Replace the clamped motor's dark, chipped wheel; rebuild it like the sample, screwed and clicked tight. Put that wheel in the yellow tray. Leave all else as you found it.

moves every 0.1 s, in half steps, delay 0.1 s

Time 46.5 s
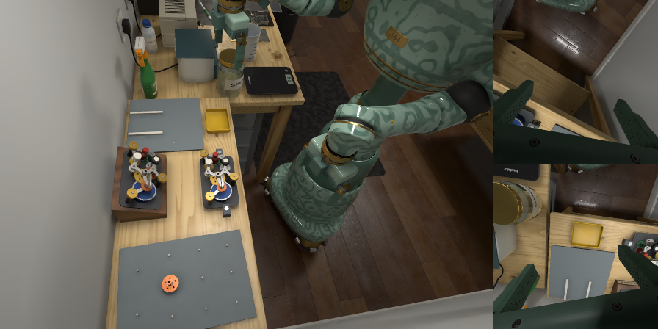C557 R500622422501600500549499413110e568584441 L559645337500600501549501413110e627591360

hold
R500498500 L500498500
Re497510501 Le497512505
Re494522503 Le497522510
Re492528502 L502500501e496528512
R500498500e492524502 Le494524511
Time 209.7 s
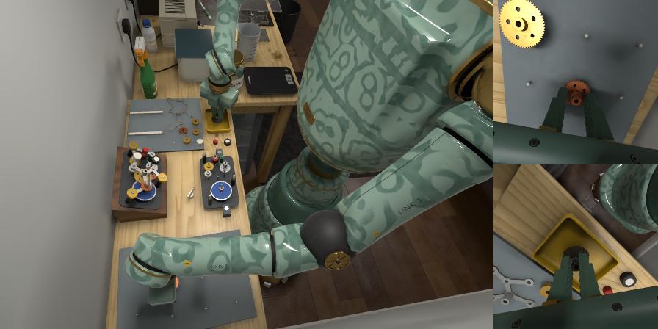C557 R495677414500600500590500456010e506582473 L475676282500600500514500401024e545605287

hold
hold
hold
L500498500500500500476
hold
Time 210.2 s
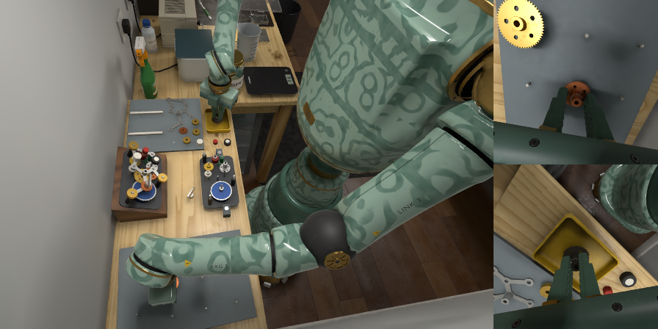C557 R495677414500600500590500456010e506582473 L475677282500600500514500401024e545605288

hold
hold
L500498500
L500492500
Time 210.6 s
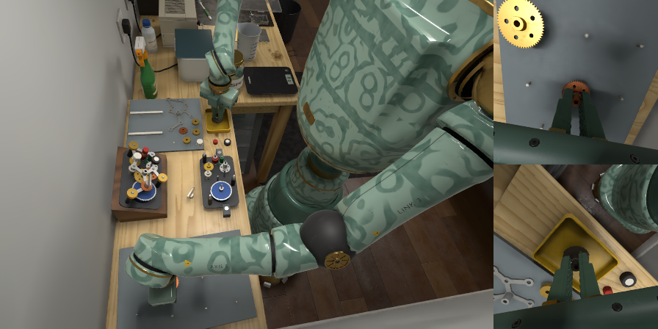C557 R495677414500600500590500456010e506582473 L475677282500600500514500401011e545605288

L500482500
L502476498
L502478498
hold
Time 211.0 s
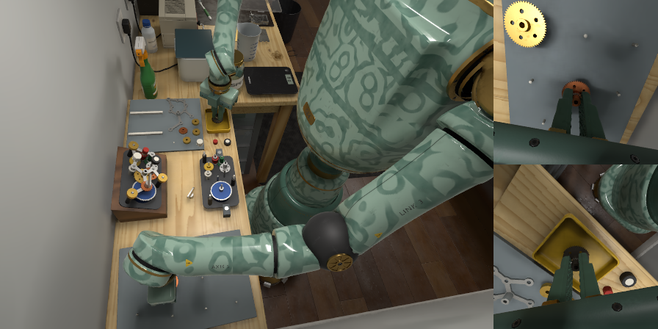C557 R495677414500600500590500456010e506582473 L475673282500600500514500401011e546606287

hold
hold
R500500500
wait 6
L500498500
R500500500500500500513 L501494504500504500500
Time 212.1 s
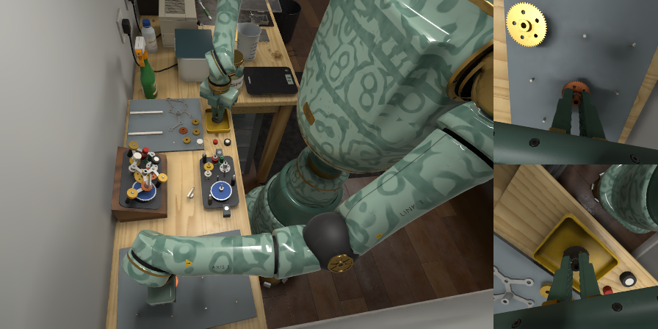C557 R495677414500600500590500456010e506582473 L475672281500600500514500401011e546606287

L509480524500522500500
R500494500 L518466549500540500500
R502478500 L529460574500548500500
R496460501500508500500 L536462591500550500500
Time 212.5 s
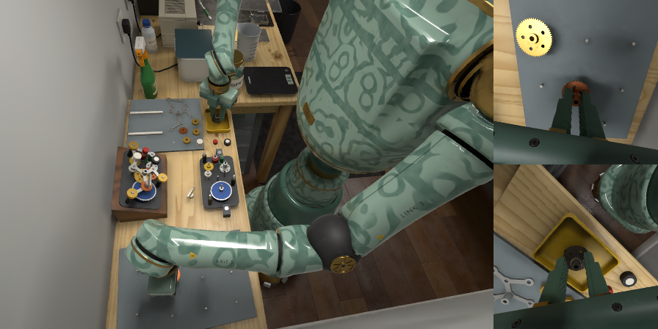C557 R495677414500600500590500456023e506582473 L476668286500600500499500400011e549608287

R471450504500542500500 L539468603500550498500
R443452506500576500500 L539472604500550498500
R417474507500594498500 L541474605500550498500
R402500510500596498500 L541476605500550498500
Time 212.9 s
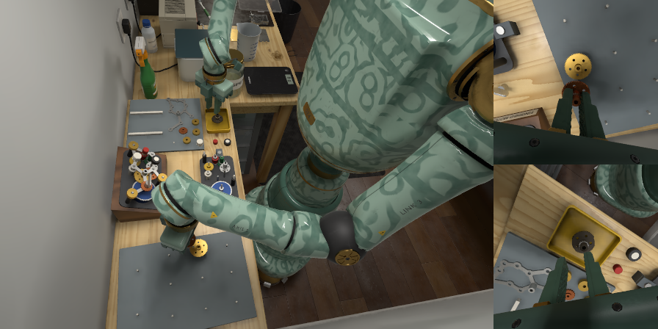C557 R489668415500600500574500432023e505578476 L484661306499600500464500407011e555613292

R396518508498596500500 L541480607500550498500
R402528508500596500500 L539484606500550498500
R423532506500596500500e483516457 L541486607500550500500
R448530503500588502500e487514465 L541490607500550500500
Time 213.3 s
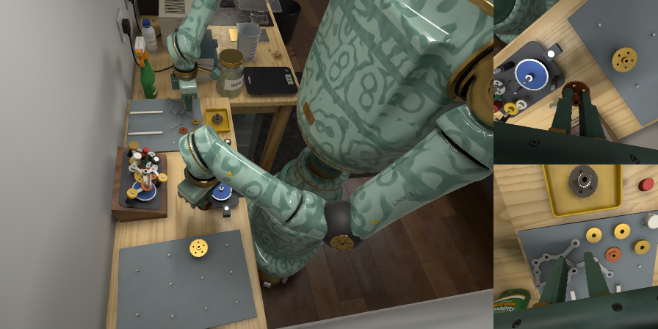C557 R468671416501600500513500401023e501579469 L492657328500600500433500425011e557617299

R473518502500554502500 L541496607500548498500
L538504600500548498500
L530518578500548500500
L520526551500544500500
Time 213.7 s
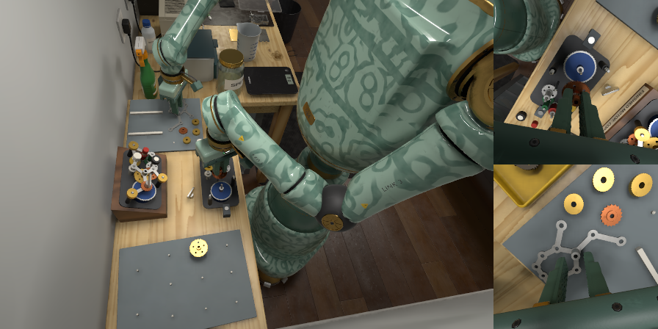C557 R461675417500600500471500404023e500581464 L501656350500600500412500453011e557618308

L510518522502528500500
R500500498500500500500 L503506507
hold
R502498500
